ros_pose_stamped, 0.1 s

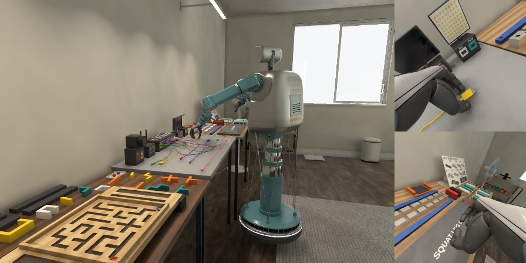R 541 -235 188, 33 27 -90, 64 -77 0, 9, tips 18 30 106, 18 64 108, 6 43 74. L 568 238 15, 5 -13 -99, -88 -48 2, 27, tips 15 -26 124, 21 -69 125, 4 -67 124. Base. Camera -925 1715 436, 70 -69 -18, -71 -71 0
right_pose: {position: {x: 0.5410, y: -0.2350, z: 0.1881}, orientation: {x: -0.917, y: -0.335, z: -0.206, w: 0.073}}
right_gripper: {position: 0.0090}
right_thumb: {thumb_x: 0.0176, thumb_y: 0.0299, thumb_z: 0.1061}
right_index: {index_x: 0.0175, index_y: 0.0643, index_z: 0.1081}
right_middle: {middle_x: 0.0063, middle_y: 0.0435, middle_z: 0.0743}
left_pose: {position: {x: 0.5681, y: 0.2383, z: 0.0153}, orientation: {x: 0.857, y: -0.510, z: 0.055, w: 0.044}}
left_gripper: {position: 0.0271}
left_thumb: {thumb_x: 0.0149, thumb_y: -0.0256, thumb_z: 0.1243}
left_index: {index_x: 0.0206, index_y: -0.0685, index_z: 0.1254}
left_middle: {middle_x: 0.0041, middle_y: -0.0669, middle_z: 0.1242}
base: {forward: 0.0000, left: 0.0000, turn_left: 0.000}

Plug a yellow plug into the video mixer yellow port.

right_pose: {position: {x: 0.5413, y: -0.2349, z: 0.1880}, orientation: {x: -0.917, y: -0.335, z: -0.205, w: 0.073}}
right_thumb: {thumb_x: 0.0177, thumb_y: 0.0296, thumb_z: 0.1062}
right_index: {index_x: 0.0175, index_y: 0.0640, index_z: 0.1080}
right_middle: {middle_x: 0.0062, middle_y: 0.0434, middle_z: 0.0737}
left_pose: {position: {x: 0.5664, y: 0.2379, z: 0.0121}, orientation: {x: 0.857, y: -0.510, z: 0.053, w: 0.047}}
left_gripper: {position: 0.0246}
left_thumb: {thumb_x: 0.0149, thumb_y: -0.0285, thumb_z: 0.1243}
left_index: {index_x: 0.0206, index_y: -0.0655, index_z: 0.1254}
left_middle: {middle_x: 0.0039, middle_y: -0.0668, middle_z: 0.1254}
base: {forward: 0.0001, left: -0.0001, turn_left: 0.000}
